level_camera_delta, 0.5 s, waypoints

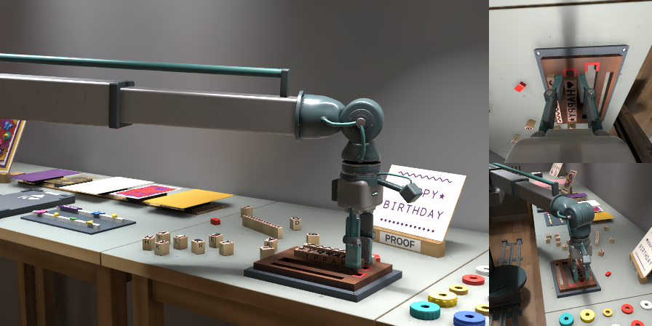R 190 338 1170, 0 100 0, -61 0 -79, 26. Base. Camera 381, 0 15 99, 100 0 0

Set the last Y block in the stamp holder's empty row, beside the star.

R478472515500504500507
